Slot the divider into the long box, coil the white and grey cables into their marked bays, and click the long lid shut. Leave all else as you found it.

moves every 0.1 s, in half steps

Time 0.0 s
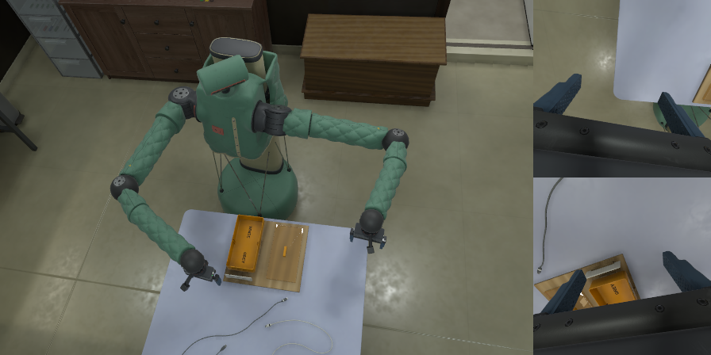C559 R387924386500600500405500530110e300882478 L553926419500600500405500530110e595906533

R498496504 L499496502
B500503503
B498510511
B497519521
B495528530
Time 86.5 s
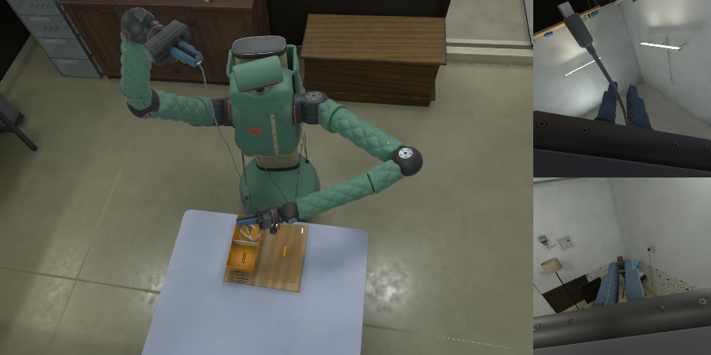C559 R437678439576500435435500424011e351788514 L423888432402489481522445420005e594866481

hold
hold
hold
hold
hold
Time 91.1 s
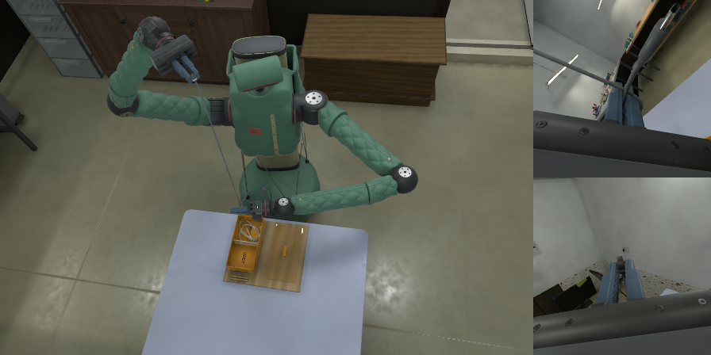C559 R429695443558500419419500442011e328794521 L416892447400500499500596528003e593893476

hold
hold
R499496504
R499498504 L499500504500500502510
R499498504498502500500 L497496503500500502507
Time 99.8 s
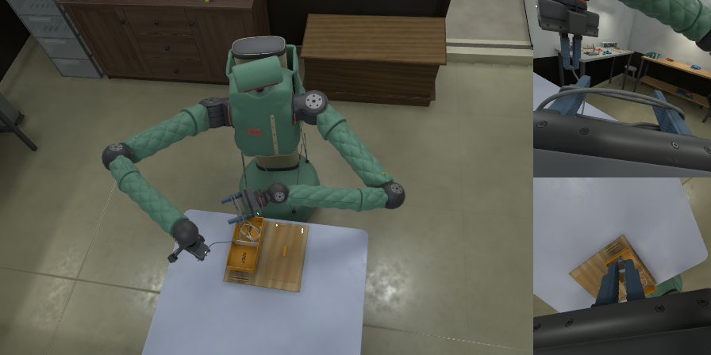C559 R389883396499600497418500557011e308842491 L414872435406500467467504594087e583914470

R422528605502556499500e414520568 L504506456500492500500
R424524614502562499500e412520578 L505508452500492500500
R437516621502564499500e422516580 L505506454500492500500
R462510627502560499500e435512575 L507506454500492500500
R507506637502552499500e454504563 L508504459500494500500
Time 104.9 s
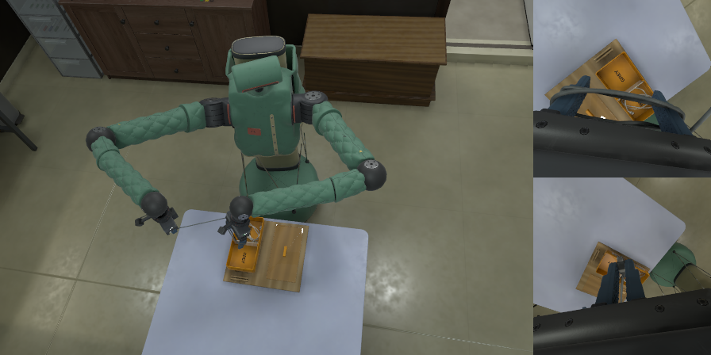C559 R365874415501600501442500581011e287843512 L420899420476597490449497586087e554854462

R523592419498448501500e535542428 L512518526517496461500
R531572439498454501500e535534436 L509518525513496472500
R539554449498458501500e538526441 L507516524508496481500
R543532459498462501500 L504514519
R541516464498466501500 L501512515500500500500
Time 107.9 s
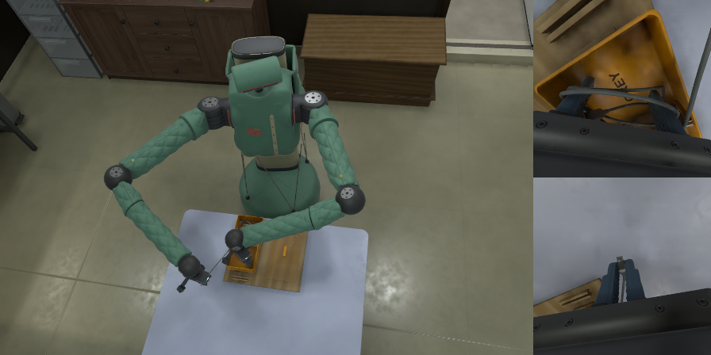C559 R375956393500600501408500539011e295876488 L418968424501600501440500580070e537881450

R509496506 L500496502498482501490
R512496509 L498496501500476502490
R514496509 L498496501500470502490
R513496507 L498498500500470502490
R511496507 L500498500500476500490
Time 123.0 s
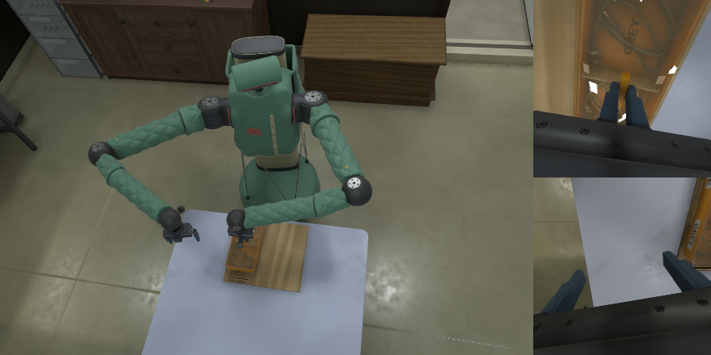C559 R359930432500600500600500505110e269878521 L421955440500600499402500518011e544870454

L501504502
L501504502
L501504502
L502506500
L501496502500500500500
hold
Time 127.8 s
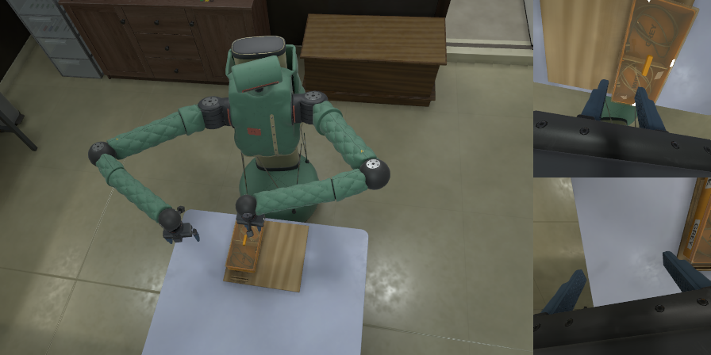C559 R359930432500600500600500505110e269878521 L436924440500600500402500518039e560856463

hold
hold
hold
hold
hold
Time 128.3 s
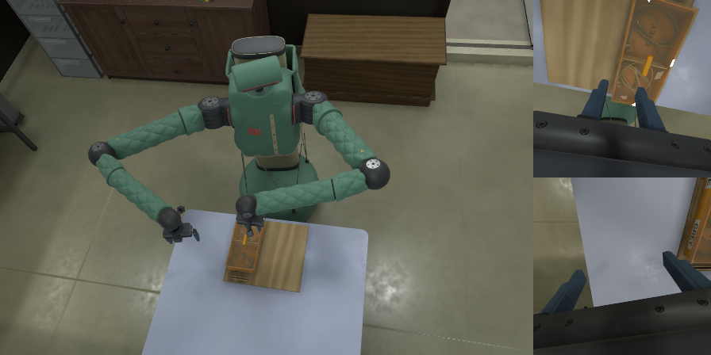C559 R359930432500600500600500505110e269878521 L436924440500600500402500518039e560856463

done
